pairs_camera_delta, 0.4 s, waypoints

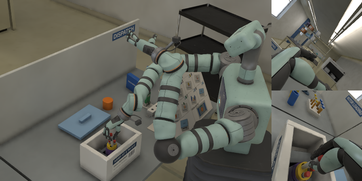R -106 215 1560, -7 84 54, -96 9 -26, 4, tips 13 32 103, 18 47 105, 3 50 105. L 25 -211 1310, -8 -61 79, 98 9 17, 81, tips 13 10 103, 18 -89 104, 3 -89 105. Base. Camera 2036, 7 -84 -54

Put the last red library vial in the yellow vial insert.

R: position x=-2 y=+27 z=+18 grip=-4 thumb thumb_x=+0 thumb_y=+5 thumb_z=-1 index index_x=+0 index_y=-3 index_z=-1 middle middle_x=+1 middle_y=-4 middle_z=-2 | L: position x=-1 y=+0 z=+0 rotation rx=-0.1 ry=+0.0 rz=+0.0 | base forward=+0 left=+0 turn_left=+0.0
